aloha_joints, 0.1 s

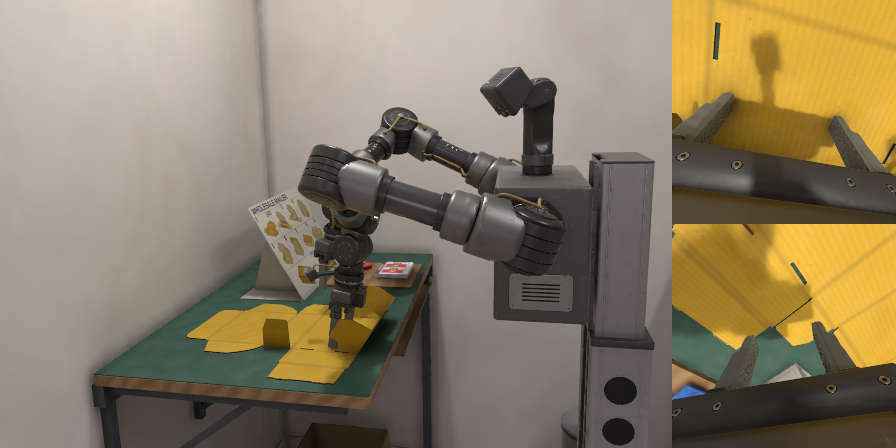R joints 119 14 -126 101 -57 15 22, 554 -141 76, 13 -1 -99, 46 89 5, 62. L joints 110 5 -117 112 -61 0 12, 480 59 16, 18 -1 -98, -3 -100 0, 110. Torso joints 656. Base. Camera 97 1395 553, 27 -94 -20, -96 -27 -4
[1.922, 0.089, -2.050, 1.947, -1.073, -0.001, 0.217, 1.00, 2.082, 0.237, -2.199, 1.762, -0.989, 0.270, 0.392, 0.56, 0.656, 0.000, 0.000, 0.000]

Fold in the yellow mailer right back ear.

[1.903, 0.087, -2.062, 1.936, -1.066, -0.011, 0.206, 1.00, 2.025, 0.242, -2.208, 1.672, -0.974, 0.285, 0.154, 0.56, 0.656, 0.000, 0.000, 0.001]
